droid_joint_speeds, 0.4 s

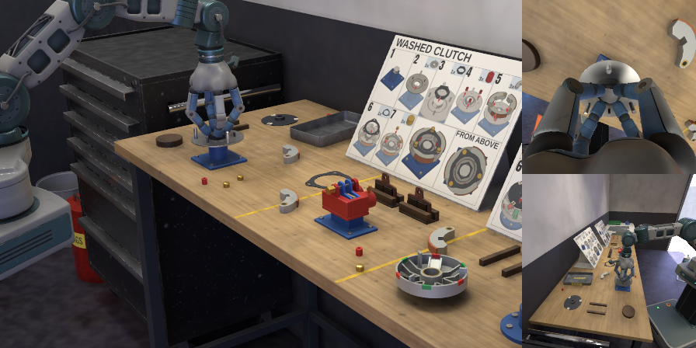R joints -43 65 46 64 0 70 109, 642 -66 82, 0 0 -100, -65 -76 0, 26, tips 0 -22 156, 23 0 157, 0 23 156, -21 0 156. Torso joints 588. Base. Camera -811 -1213 654, 76 54 -35, 56 -83 -5

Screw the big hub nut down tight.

[-0.04, 0.04, 0.02, -0.05, 0.01, 0.03, 2.13, 0.93, 0.000, -0.002, 0.000, 0.002, 0.000, 0.000, 0.000, 0.000, 0.002, -0.002, 0.000, 0.003, -0.005, 0.000, 0.000, 0.000]
